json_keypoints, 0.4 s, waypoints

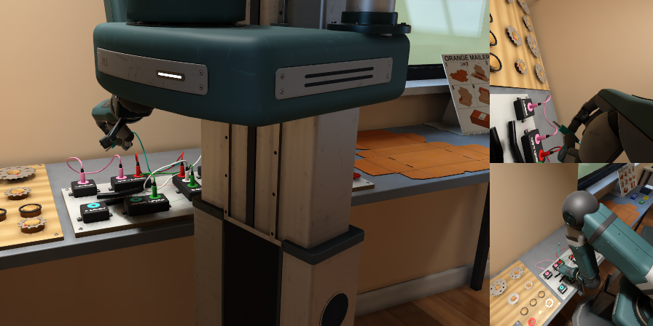R -53 -395 149, -42 -38 -83, 17 -93 34, 0, tips 18 37 106, 19 55 107, 7 45 63. Base. Camera 421 499 426, -65 -70 -31, -74 67 2
{"arm": {"points": [-2.2, -349.6, 248.3, -54.5, -385.3, 145.9, -51.2, -403.9, 152.6], "thumb": [18.0, 36.8, 105.6], "index": [19.0, 54.6, 107.5], "middle": [6.6, 44.7, 63.1]}, "base": [0.0, 0.0, 0.000]}

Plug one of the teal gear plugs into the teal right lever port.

{"arm": {"points": [10.7, -323.0, 203.4, -74.1, -367.5, 130.3, -64.5, -385.3, 132.8], "thumb": [18.8, 47.0, 101.3], "index": [21.8, 41.7, 97.5], "middle": [6.6, 44.7, 63.0]}}
